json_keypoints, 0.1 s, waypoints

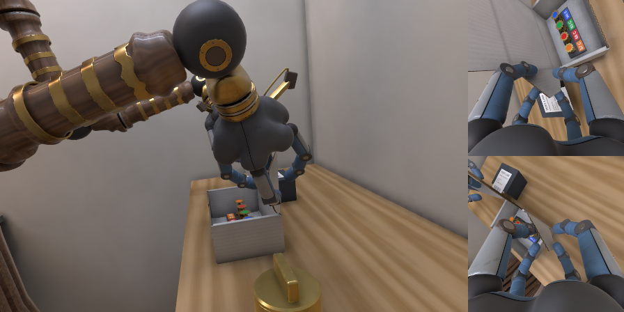R 687 -171 175, 33 56 -76, -13 -77 -62, 47, tips 0 -33 179, 33 0 179, 3 33 179, -33 0 179. L 686 128 175, 33 -56 -76, -93 -32 -17, 44, tips 0 32 179, 38 0 181, 0 -32 179, -38 -1 181. Base. Camera 575 -656 319, 10 98 -19, 99 -12 -11
{"right": {"points": [648.2, -238.4, 266.8, 691.8, -145.6, 196.3, 682.8, -196.8, 154.7], "thumb": [0.0, -33.3, 179.3], "index": [32.7, 0.0, 178.6], "middle": [2.5, 32.9, 178.8], "ring": [-32.7, 0.0, 178.6]}, "left": {"points": [646.8, 195.8, 266.2, 656.5, 118.3, 169.6, 716.3, 138.6, 180.6], "thumb": [0.0, 32.0, 178.8], "index": [38.1, 0.4, 181.3], "middle": [-0.2, -31.8, 178.9], "ring": [-37.6, -1.4, 181.0]}, "base": [0.0, 0.0, 0.000]}

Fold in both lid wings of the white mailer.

{"right": {"points": [627.3, -223.2, 265.7, 688.7, -141.1, 195.5, 668.3, -186.9, 154.0], "thumb": [0.0, -32.6, 179.0], "index": [33.0, 0.0, 179.3], "middle": [-2.9, 31.9, 178.8], "ring": [-33.0, 0.0, 179.3]}, "left": {"points": [625.6, 180.2, 265.1, 648.5, 103.9, 169.3, 704.9, 137.9, 178.9], "thumb": [0.0, 32.9, 178.7], "index": [42.3, -3.2, 181.7], "middle": [-0.1, -33.4, 179.2], "ring": [-44.1, 3.8, 182.3]}, "base": [0.2, 0.1, 0.000]}
